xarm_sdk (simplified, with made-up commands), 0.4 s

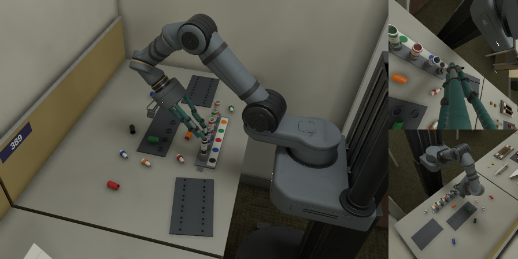R 411 -53 879, -69 11 -71, -71 9 70, 25. Base. Camera 223 851 1705, 17 -73 -66, -97 -26 3
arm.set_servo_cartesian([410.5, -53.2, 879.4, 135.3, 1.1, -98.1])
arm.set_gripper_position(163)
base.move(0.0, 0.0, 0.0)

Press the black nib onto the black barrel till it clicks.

arm.set_servo_cartesian([409.6, -53.0, 877.6, 134.6, 0.1, -98.8])
arm.set_gripper_position(144)
